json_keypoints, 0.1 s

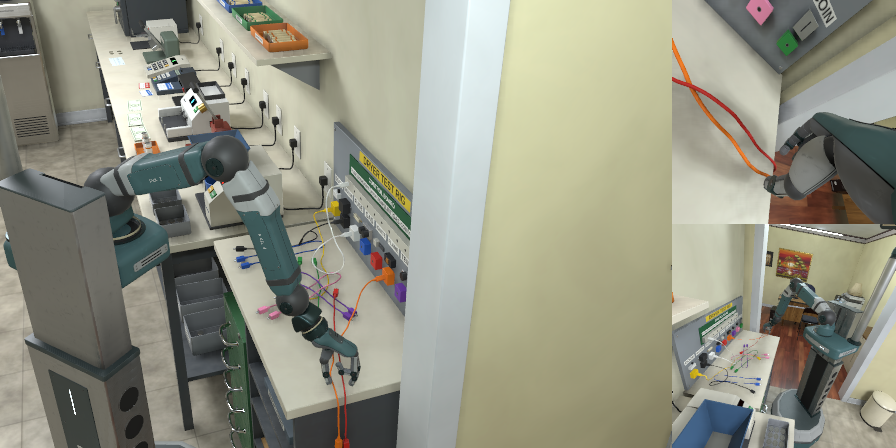R 163 -565 854, -18 -8 -98, 42 -91 0, 23, tips 15 20 124, 15 73 125, 7 43 74. Base. Camera -946 -1194 2007, 75 44 -50, 50 -86 0
{"arm": {"points": [185.0, -555.2, 971.7, 153.9, -545.9, 854.2, 172.1, -584.8, 854.1], "thumb": [14.6, 20.2, 124.4], "index": [15.1, 73.0, 125.4], "middle": [6.7, 43.3, 74.4]}, "base": [0.0, 0.0, 0.000]}

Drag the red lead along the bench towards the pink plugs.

{"arm": {"points": [188.3, -551.6, 958.8, 153.0, -545.6, 842.2, 173.2, -583.5, 842.1], "thumb": [14.8, 20.1, 124.3], "index": [15.0, 73.1, 125.4], "middle": [6.7, 43.2, 74.4]}}
